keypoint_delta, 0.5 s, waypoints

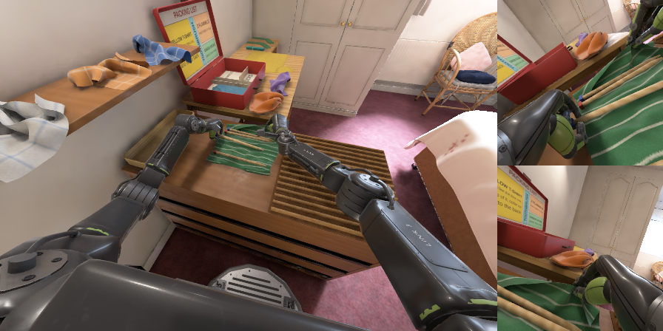R 96 481 649, -29 70 65, 24 -60 76, 0, tips 14 42 125, 21 51 126, 4 49 126, -12 47 122, -27 49 109. L -137 524 619, 19 97 17, -30 22 -93, 1, tips 17 -35 106, 19 -57 107, 7 -45 63, -10 -42 56, -22 -42 51. Base. Head 12 50. Camera 1234, 0 77 64, 100 0 0

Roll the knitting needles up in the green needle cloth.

R500500500t503519492i500489495m501494497r500500500l500500500 L509503514510496515507496506t501494497i501506497m500501501r500500500l501501501 B500500500 E499500
